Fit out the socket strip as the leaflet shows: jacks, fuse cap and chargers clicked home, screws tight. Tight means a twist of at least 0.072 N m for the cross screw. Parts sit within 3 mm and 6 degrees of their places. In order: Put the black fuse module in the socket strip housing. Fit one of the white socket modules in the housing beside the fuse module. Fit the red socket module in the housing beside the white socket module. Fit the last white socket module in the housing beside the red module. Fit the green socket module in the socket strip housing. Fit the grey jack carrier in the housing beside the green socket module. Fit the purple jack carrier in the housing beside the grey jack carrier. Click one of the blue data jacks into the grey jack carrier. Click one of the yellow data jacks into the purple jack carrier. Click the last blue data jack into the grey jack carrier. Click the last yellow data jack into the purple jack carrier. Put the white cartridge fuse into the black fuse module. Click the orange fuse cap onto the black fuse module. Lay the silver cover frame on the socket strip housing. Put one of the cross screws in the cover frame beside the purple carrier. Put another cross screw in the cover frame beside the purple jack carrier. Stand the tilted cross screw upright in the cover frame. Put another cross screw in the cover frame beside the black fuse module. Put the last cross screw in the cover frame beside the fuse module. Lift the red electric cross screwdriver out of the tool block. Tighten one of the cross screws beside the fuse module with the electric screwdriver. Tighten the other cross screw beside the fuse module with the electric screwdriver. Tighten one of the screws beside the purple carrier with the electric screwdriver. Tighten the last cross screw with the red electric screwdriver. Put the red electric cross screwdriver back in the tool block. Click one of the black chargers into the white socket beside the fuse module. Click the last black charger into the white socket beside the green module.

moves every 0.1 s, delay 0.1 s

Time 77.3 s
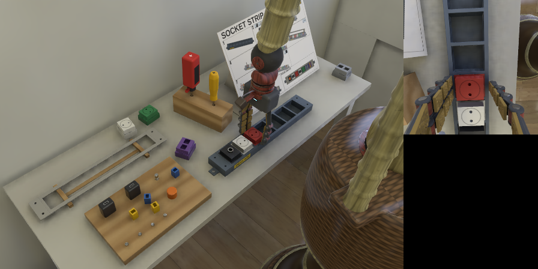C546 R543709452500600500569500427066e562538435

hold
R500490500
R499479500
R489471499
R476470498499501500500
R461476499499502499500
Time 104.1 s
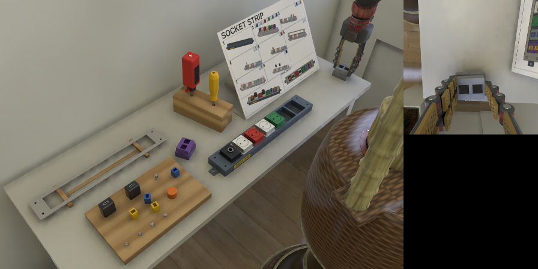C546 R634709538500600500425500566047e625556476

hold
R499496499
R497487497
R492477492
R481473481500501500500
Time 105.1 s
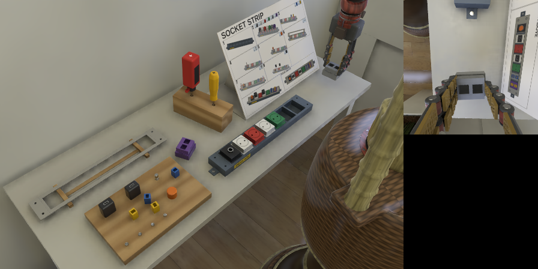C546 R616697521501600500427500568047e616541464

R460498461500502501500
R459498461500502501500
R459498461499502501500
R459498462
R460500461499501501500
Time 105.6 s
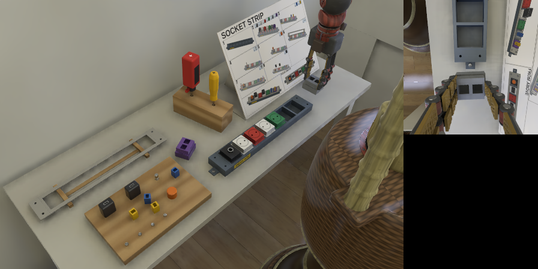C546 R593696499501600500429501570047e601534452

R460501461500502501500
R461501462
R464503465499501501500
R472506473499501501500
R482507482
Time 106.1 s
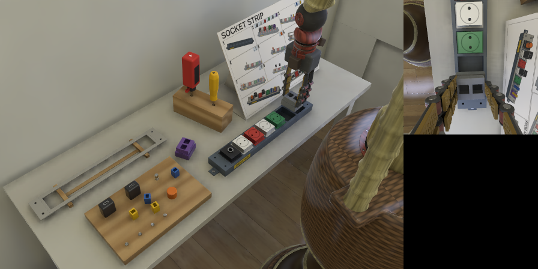C546 R573698480502600501431501572047e588532444

R492504491
hold
R501499500500501501500
hold
hold
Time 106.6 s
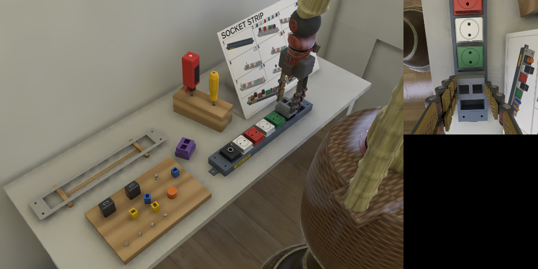C546 R571700478500600500431500573047e587533444

R500501500
R500503501500500501500
R501504500
R502504500
R502504499
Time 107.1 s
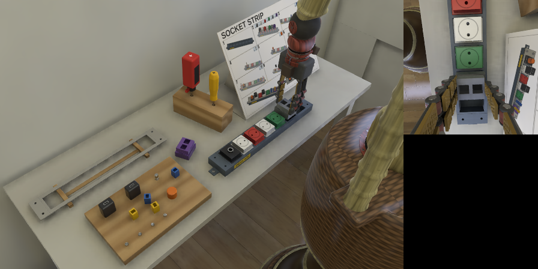C546 R571702478500600500431500573047e586535446

R501504500
R500504500
R501505500
R501504499
R501504499
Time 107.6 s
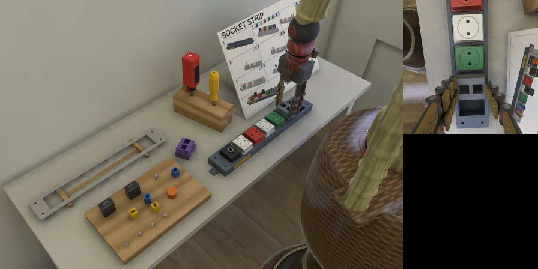C546 R571705478500600500431500573047e585537448

R501504499
R501504499
R501504500
R501504500
R501504499
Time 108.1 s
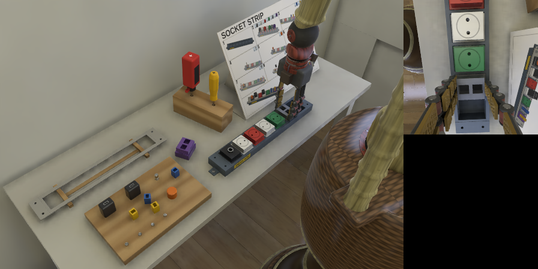C546 R571708478500600500431500573047e584539450

R501499499
hold
hold
hold
hold
hold
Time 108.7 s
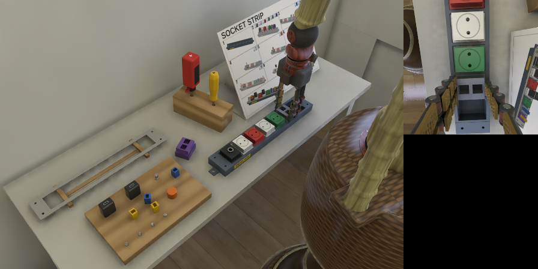C546 R571708478500600500431500573047e584539450

R501499500500500500519
hold
hold
hold
hold
hold
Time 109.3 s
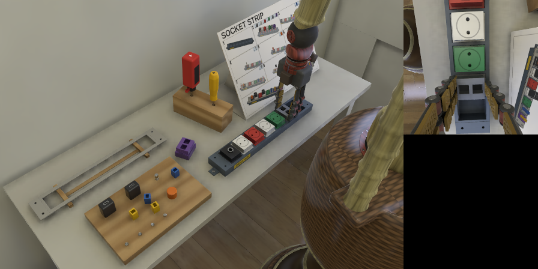C546 R571708478500600500431500573051e584540450

hold
R501498499
R501497499
R501488499
R498478498500502500500
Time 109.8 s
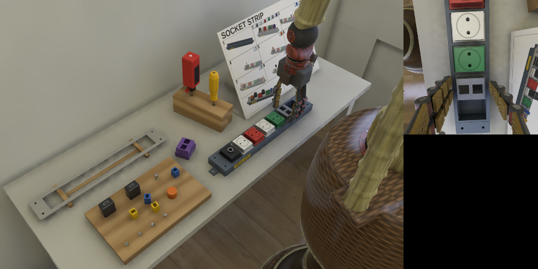C546 R571708478500600500431500573066e584539450

R488475489500506500500
R475478479500512500500
R465484472500516500500
R460490469500518501500
R458495467499518501500
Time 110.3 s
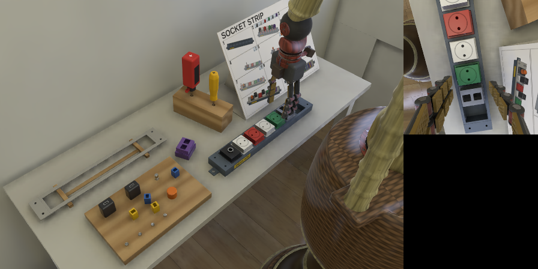C546 R561698471500600501444500583066e581531438

R458497467499519501500
R458498468499519501500
R459499468499519501500
R458499470499519501500
R457499472499519502500
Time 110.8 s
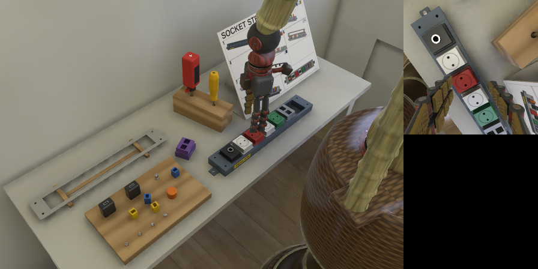C546 R539696454501600501476499597066e568531427

R454499475499519502500
R453499478499519501500
R451499484499519501500
R449499490499519501500
R449500497499518502500
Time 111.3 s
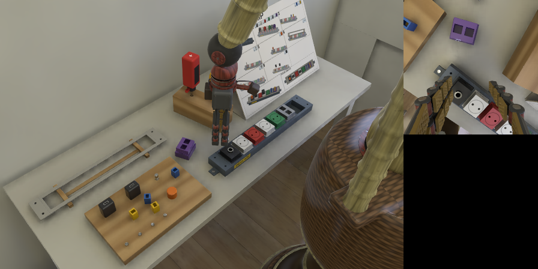C546 R511697441501600501515499599066e552535418

R451502502499516502500
R462506504499512501500
R475509502499508501500
R489506501500504501500
hold
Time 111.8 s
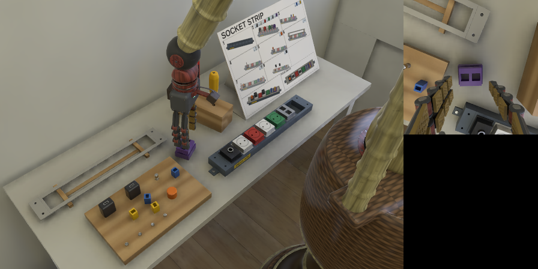C546 R491700442501600500537500593066e543542419

hold
R502499499500500501500
hold
R501500500
R501507501
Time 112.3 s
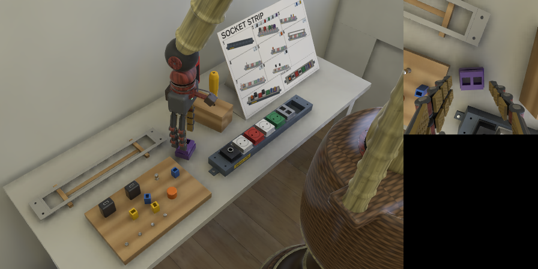C546 R490700442500600500538500593066e543543419

R502515501
R502520501
R501519500
R502511499
R502502499
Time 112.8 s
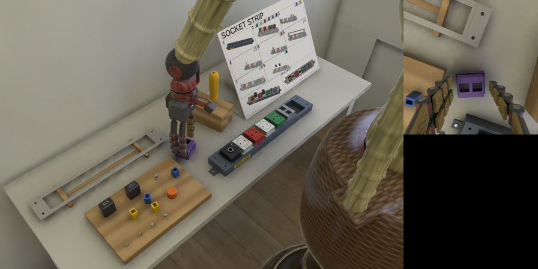C546 R490709442500600500538500593066e538550421

hold
hold
R501499500499500500500
hold
R501498500500500500472
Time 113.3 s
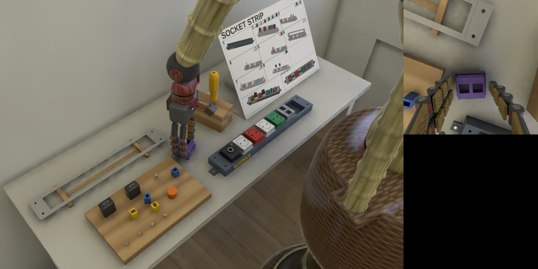C546 R491710442500600499538500593066e538550421

R501498499
R501498499
hold
hold
hold
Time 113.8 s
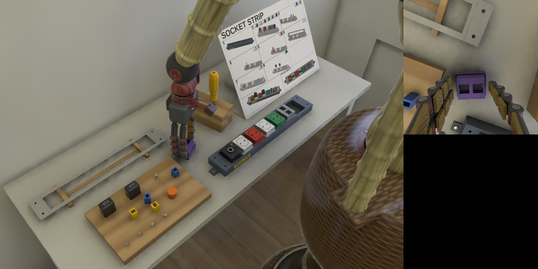C546 R490710442500600500538500593062e538550421

hold
hold
hold
hold
R502493500
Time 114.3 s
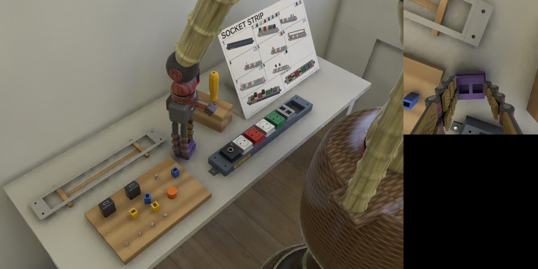C546 R490710442500600500538500593047e539550421

R502483500
R506471502500498501500
R516462505500495500500
R527460509500492500500
R536466513500488500500
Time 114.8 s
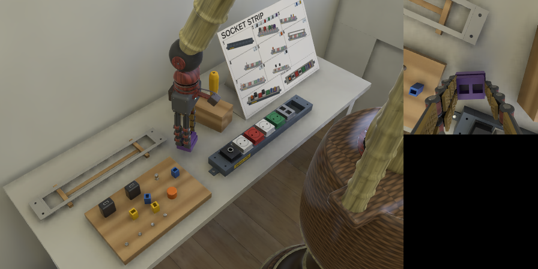C546 R495697444499600500533500594047e549538419

R543475515500485499500
R547484517500484499500
R549490518500484499500
R550494518501484499500
R550497518501483499500
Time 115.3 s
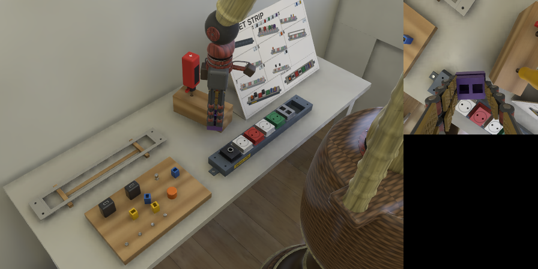C546 R518687453498600499506501600047e566528423

R550498518501483499500
R551499519501483499500
R550499520501483499500
R550499521501483498500
R549499523501483498500
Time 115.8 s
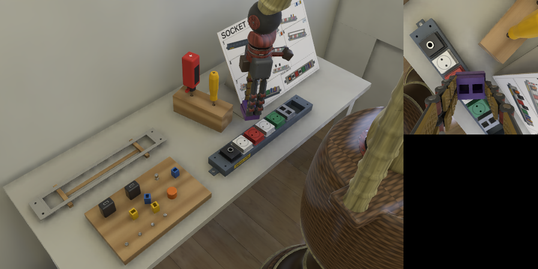C546 R542687462498600499477500597047e577525427

R549500524500483499500
R547499526501483499500
R546500528501483499500
R544502531501484499500
R539510530501485499500
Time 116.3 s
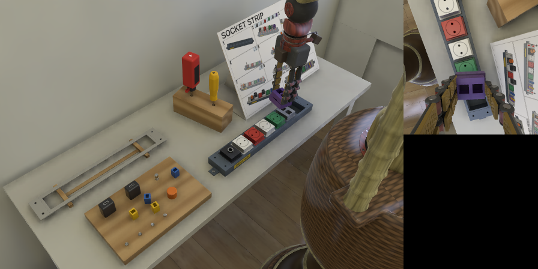C546 R569687477498600499445500584047e592525436

R532522526501487498500
R523529518501491498500
R512526509501495499500
R505518502
hold
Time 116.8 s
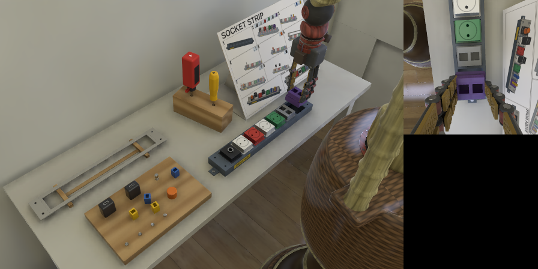C546 R581699487500600499432501573047e594535449

hold
hold
hold
hold
R500499500
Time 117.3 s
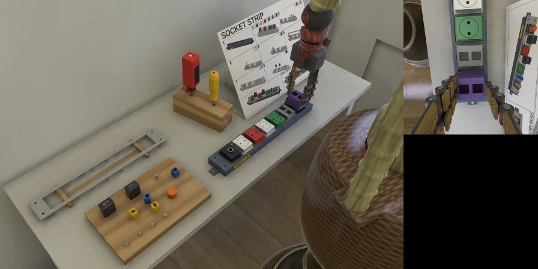C546 R581700487500600500432500573047e594535449

R501500501
hold
hold
hold
R500499498
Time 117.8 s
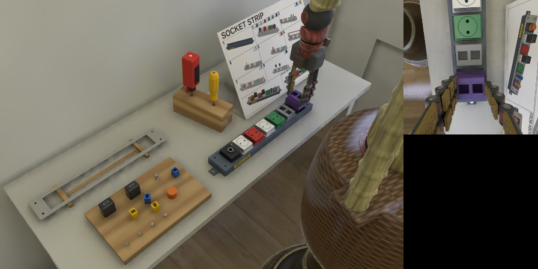C546 R581701488500600499432500573047e594535449

R500501498
R500503498
R500504499501500500500
R500505499
R501504499
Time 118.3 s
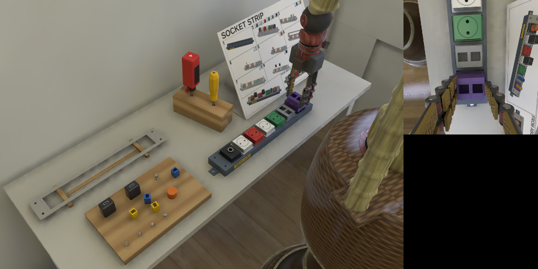C546 R581703487500600500432500573047e593536450

R501504499
R501504499
R501505499
R501504500
R501504500
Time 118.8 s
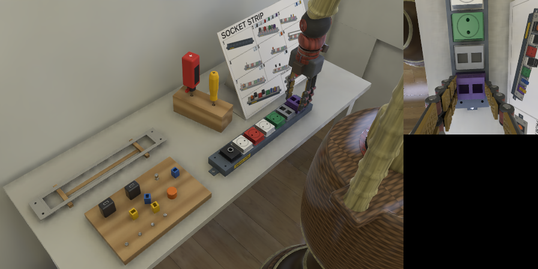C546 R581706487500600500432500573047e592539452

R501504500
R501504499
R501503500
R501503500
R501503500
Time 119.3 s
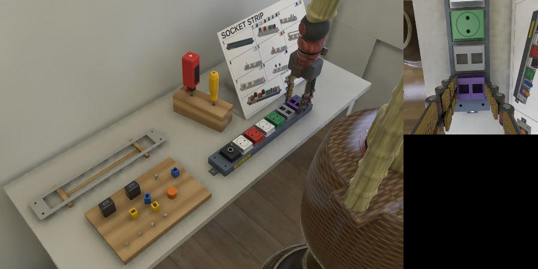C546 R581708487500600500432500573047e592541454

hold
R501499499
hold
hold
R501499500500500500500
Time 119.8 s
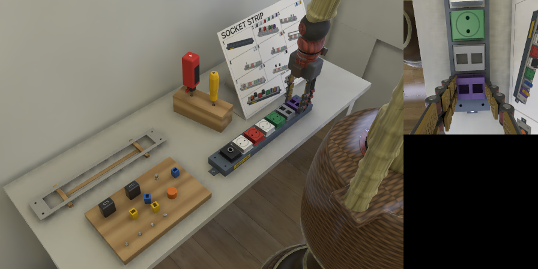C546 R581708487500600500432500573047e592541454

hold
hold
R501499499501500500513
hold
hold
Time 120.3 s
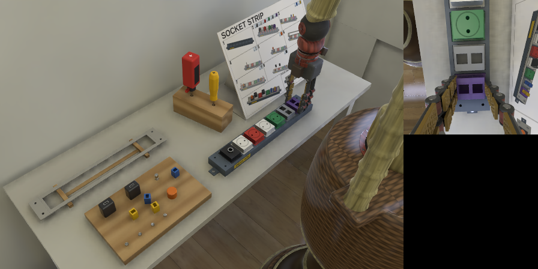C546 R581708487500600500431500573047e592541454

hold
hold
hold
hold
hold
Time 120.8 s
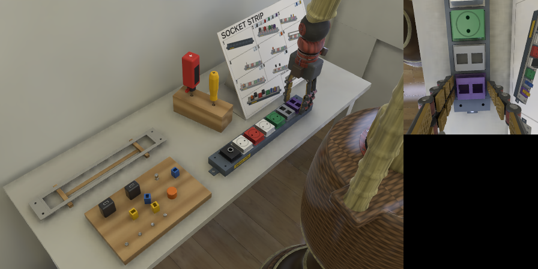C546 R581709487500600500431500573060e592541454

R500492499
R500482499
R493474494500504500500
R481472485500509500500
R470476477500513500500
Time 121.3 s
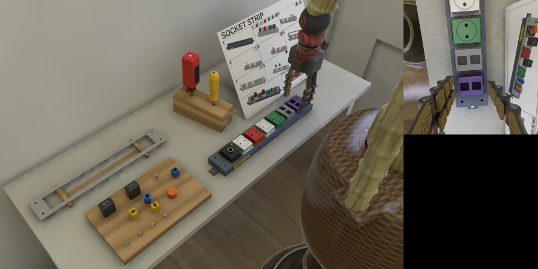C546 R577700484500600501436500577060e591534446

R463483472499516501500
R460490470499518501500
R460495469499518501500
R459496470499518501500
R460497469499518501500
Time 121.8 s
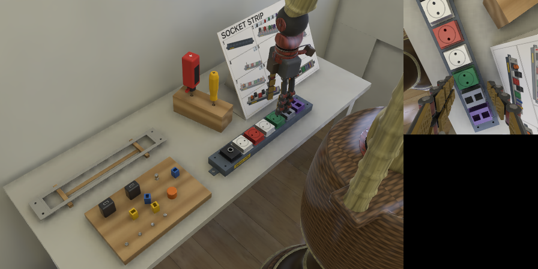C546 R556694469501600501464500593060e580529434

R460499469499518501500
R460500469499519501500
R460499469499519501500
R460499469499518502500
R460499469499518502500
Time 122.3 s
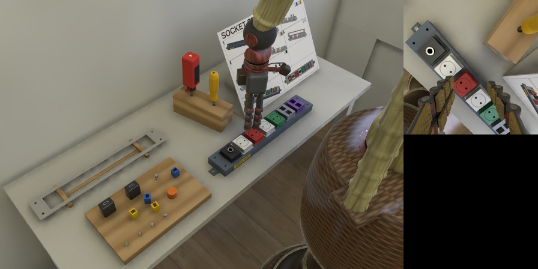C546 R536694454501600501495499600060e570530427

R461499469499518501500
R460499469499518501500
R460499469499518501500
R460499469499518501500
R460499469499519502500
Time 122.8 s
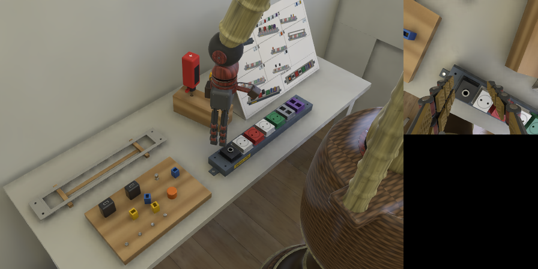C546 R512694436501600501531499595060e556533415

R460499469499519502500
R460500469499518501500
R461501469499518501500
R463503470499517501500
R469505475499515501500
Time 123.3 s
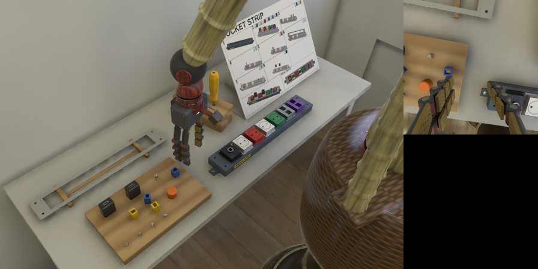C546 R493695421501600501559499581060e547536407

R477507482499511501500
R487506490499506501500
R496502496
hold
hold
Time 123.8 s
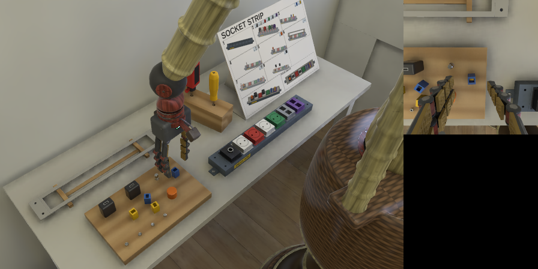C546 R484698415500600501569499572060e540541403

R501498499
hold
hold
R501498499
hold
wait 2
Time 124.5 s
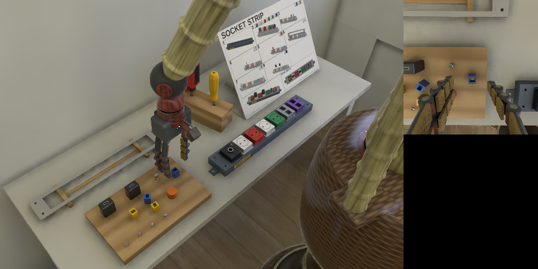C546 R484698414500600500569500572060e540541403

R501501500500501500470
R501503501
R501504501
R501504501
R501507501
R501510502
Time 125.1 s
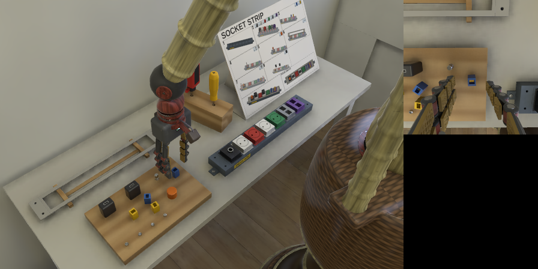C546 R484700415500600500570500572052e539542403

R501513501
R501513500
R501508499
hold
hold
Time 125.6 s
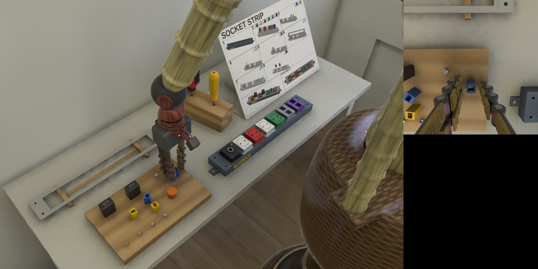C546 R484707416500600500570499572030e536547404

hold
hold
hold
R501498500500500500478
hold
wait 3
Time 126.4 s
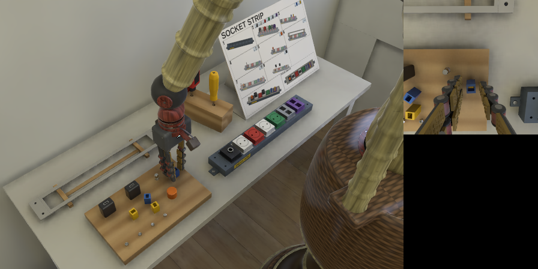C546 R484707416500600500570500572030e536547404

hold
hold
hold
hold
hold
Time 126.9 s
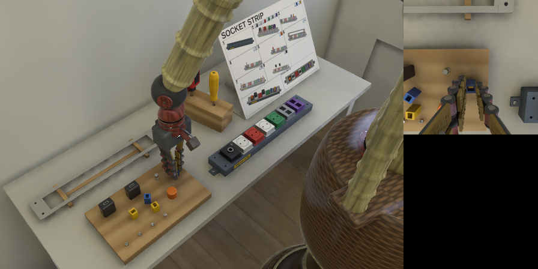C546 R484707416500600500570500572015e536547404

R503493501
R506484503
R515477510
R528477520
R538482527499501500500
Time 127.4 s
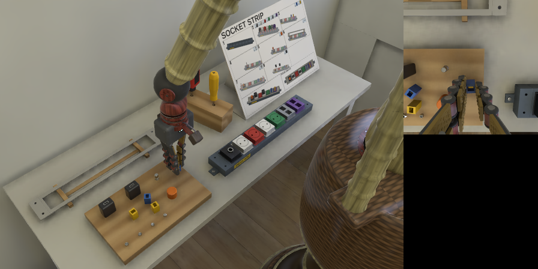C546 R487702418500600500570500572015e540543405

R542488530
R543493532
R543496531501501499500
R543497531
R544498531
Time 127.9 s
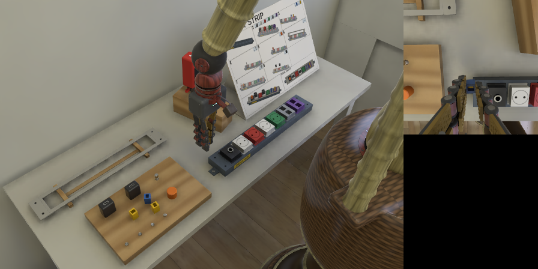C546 R510696435499600499571501570015e556534416

R544499532
R544499532501501499500
R544499532
R544499532
R544499531
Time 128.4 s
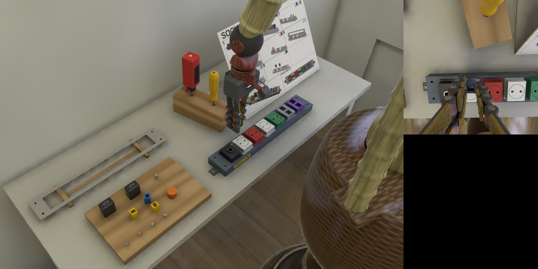C546 R533696453499600499572502570015e568531427

R544499531501501499500
R544500532
R544500532
R543501531501501499500
R542503530
